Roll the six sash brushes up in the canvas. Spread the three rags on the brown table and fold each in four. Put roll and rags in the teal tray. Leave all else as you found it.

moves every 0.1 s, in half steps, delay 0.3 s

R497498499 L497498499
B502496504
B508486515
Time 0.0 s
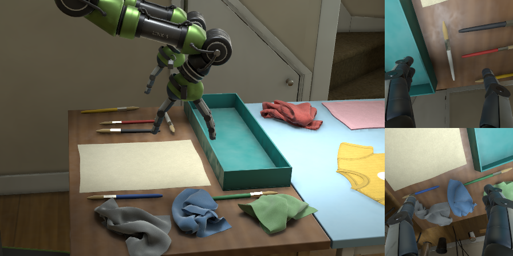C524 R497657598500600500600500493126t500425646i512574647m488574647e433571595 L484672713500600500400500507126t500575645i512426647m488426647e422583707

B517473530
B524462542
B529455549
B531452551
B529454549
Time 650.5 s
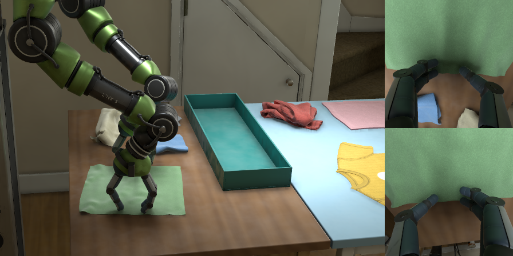C524 R467697571500600500600500505041t500471646i512529646m488528647e415591569 L463697629500600500400500495040t500529645i512472646m488472647e423589667

hold
Rt500505500i500495500m500495500 Lt500496500i500504500m500505500
hold
Rt500505500 Lt500496500i500504500
R498504501t500505500i500496500m500496500 Lt500496500i500504500m500504500
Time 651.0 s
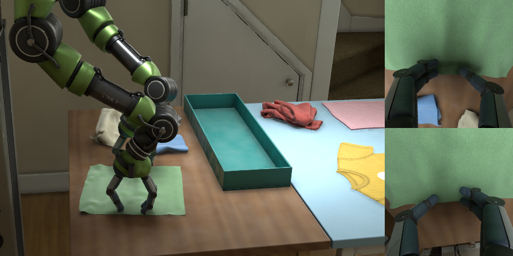C524 R467697571500600500600500505039t500471645i512528646m488528646e415591569 L463697629500600500400500495038t500528645i512473646m488473646e423589666

Rt500505500i500496500m500496500 Lt500496500i500504500m500504500
Ri500496500m500496500 Lt500496500i500504500m500504500
Rt500504500i500496500m500496500 Lt500496501i500504501m500504501
Rt500504500i500496500m500496500 Lt500496501i500504501m500504501
Rt500504500i500496500m500496500 Lt500496500i500504500m500504500
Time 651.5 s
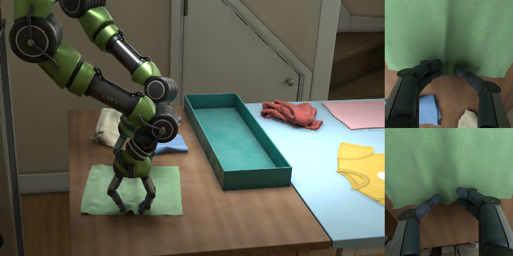C524 R467697571500600500600500505026t500478645i512521646m488521646e415591569 L463697629500600500400500495026t500522645i512479646m488479646e424589666

Rt500504501i500496501m500496501 Lt500495500i500505500m500505500
Rt500504501i500496501m500496501 Lt500495500i500505500m500505500
Rt500504500i500496500m500496500 Lt500495500i500505500m500505500
Rt500505500i500495500m500495500 Lt500495500i500505500m500505500
Rt500505500i500495500m500495500 Lt500495500i500505500m500505500
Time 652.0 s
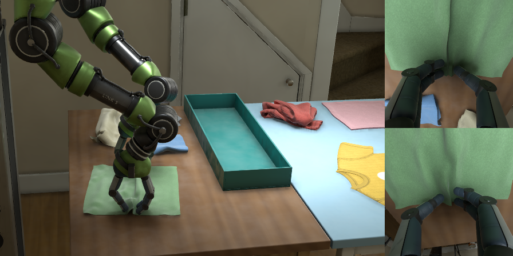C524 R467697571500600500600500505015t500484646i512516647m488516647e415591569 L463697629500600500400500495014t500516645i512485647m488485647e424589666

Rt500504500i500495500m500495500 Lt500496500i500505500m500505500
Rt500504500i500495500m500495500 Lt500496500i500505500m500505500
Rt500504500i500495500m500495500 Lt500496500i500505500m500505500
Rt500504500i500495500m500495500 Lt500501500i500505500m500505500
Rt500504500i500495500m500495500 Li500506500m500506500
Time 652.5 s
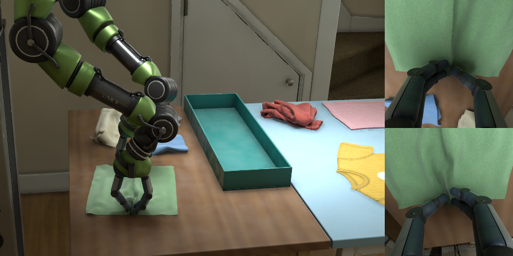C524 R467697571500600500600500505002t500490645i512509647m488508646e415591569 L463697629500600500400500495001t500510645i512492647m488492647e424589666

Rt500499500i500494500m500495500 Li500506500m500506500
R497506499500498500500t500501499i500498499m500496499 Lt500497499i500502499m500502499
Rt500507497i500495497m500495497 Lt500491497i500505497m500505497
Rt500512495i500492496m500492496 Lt500486494i500509495m500509495
Rt500515494i500489495m500490495 Lt500485494i500510495m500510495
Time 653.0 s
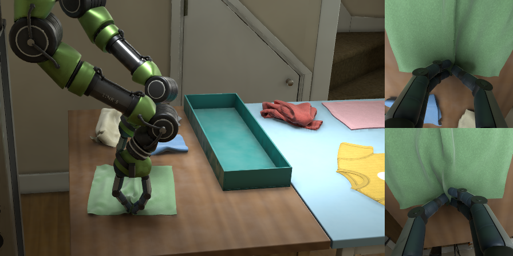C524 R468697571500600500600500505000t500490646i512506647m488505647e415591569 L464697629500600500400500495000t500513646i512497647m488496647e424589666

hold
hold
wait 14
R498496501501500497500 L498496501499500498500
R498488501 L498488501500498496500
R500474500501500493500 L498476501501498493500
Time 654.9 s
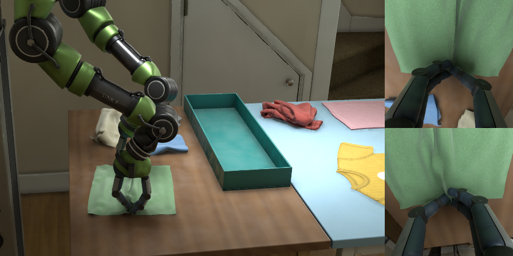C524 R467697571500600500600500505000t500493645i512506647m488504646e415591569 L463697629500600500400500495000t500510645i512497647m488496646e424589666

R501464502500498491500 L498466501501498493500
R504458503501498490500 L501460502500500491500
R505456504501498490500 L502458503501498490500
R509456504501498490500 L505460504501498490500
R512458505500498488500 L507460505501498490500
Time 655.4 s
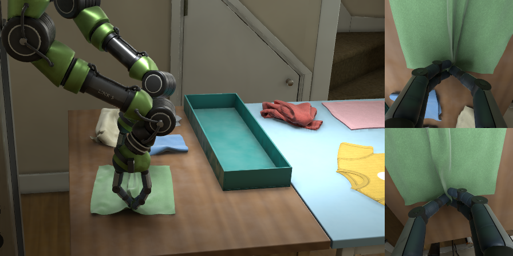C524 R468692571505600500600495506000t500493645i512506647m488505646e409590569 L464692629504600500400504494000t500509645i512496647m488496646e417590670

R515460506500498488500 L509462504501498490500
R515462506500498488500 L510462506501498490500
R517462506501496490500 L512462505500498488500
R517462506501496490500 L512462505500498488500
R520462507500496488500 L513464507500496488500
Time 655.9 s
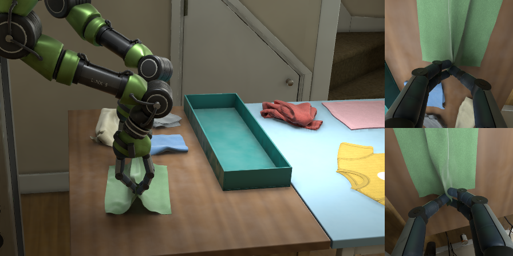C524 R471682572513599501599487507000t500493645i512506647m488505646e403589568 L466683630512599501401512492000t500509645i512496647m488496646e411591674

R521464509500498488500 L514464508503496489500
R523464508502498487500 L514464508503496489500
R524466510502496487500 L517464506502496487500
R524466510500496488500 L518466508500496488500
R526468510500496488500 L519468510500496488500
